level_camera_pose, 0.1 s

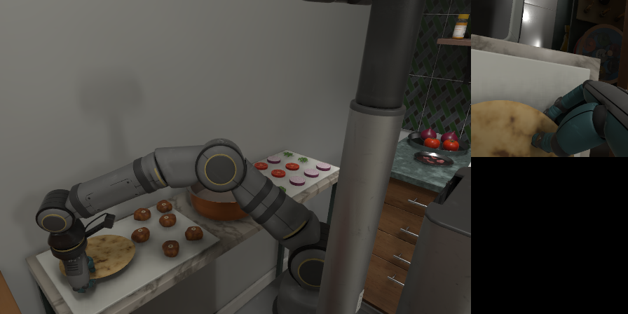R -314 549 581, -8 70 70, 8 71 -70, 4, tips 12 29 105, 17 47 105, 3 46 105. Base. Camera 586, 1 40 92, 100 -2 0
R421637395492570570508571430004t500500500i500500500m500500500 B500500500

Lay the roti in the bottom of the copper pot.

R421637395492570571508571431000t502515495i500491497m500496498
